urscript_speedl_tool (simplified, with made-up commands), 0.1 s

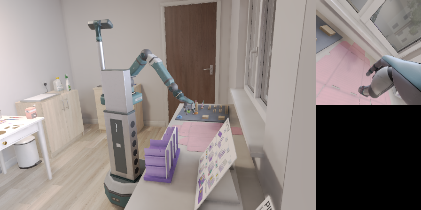R 220 538 1603, 7 99 -15, 85 -14 -51, 21, tips 15 21 125, 16 72 125, 6 44 74. Base. Camera 669, -1 28 96, 100 5 0

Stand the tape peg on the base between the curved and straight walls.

speedl(in_tool([0.001, 0.004, -0.001, 0.00, 0.00, 0.00]), a=5)
rq_move(198)
set_thumb([0.000, 0.000, 0.000])
set_index([0.000, 0.000, 0.000])
set_middle([0.000, 0.000, 0.000])
set_base([0.207, 0.005, 0.60])
